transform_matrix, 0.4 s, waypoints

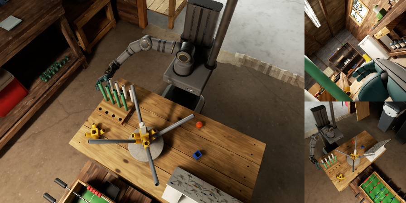R 462 -405 846, 71 70 6, 71 -71 -1, 62, tips 11 -2 104, 18 73 105, 4 73 105. Base. Camera 927 273 1918, -42 -27 -87, -49 87 -3
matrix: -0.041 0.706 0.707 0.462 -0.050 -0.708 0.704 -0.405 0.998 -0.007 0.064 0.846; gripper: 0.062; thumb: 0.011 -0.002 0.104; index: 0.018 0.073 0.105; middle: 0.004 0.073 0.105
base: 0.000 0.000 0.000

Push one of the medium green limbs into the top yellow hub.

matrix: -0.051 0.706 0.706 0.483 -0.051 -0.708 0.704 -0.387 0.997 0.000 0.072 0.849; gripper: 0.044; thumb: 0.013 0.012 0.104; index: 0.018 0.066 0.105; middle: 0.004 0.067 0.105
